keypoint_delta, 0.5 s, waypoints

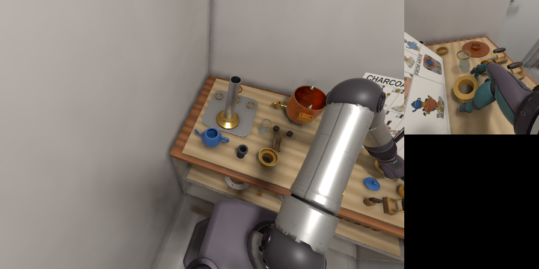R 762 714 282, 47 82 32, 56 0 -83, 88, tips 15 -5 124, 24 98 126, 6 98 126, -10 40 66, -22 39 59. Base. Camera 765, 0 86 51, 100 0 0

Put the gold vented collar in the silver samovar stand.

R508513505502500497497500504t500503500i500499499m500498499r500500500l500500500 B500500500
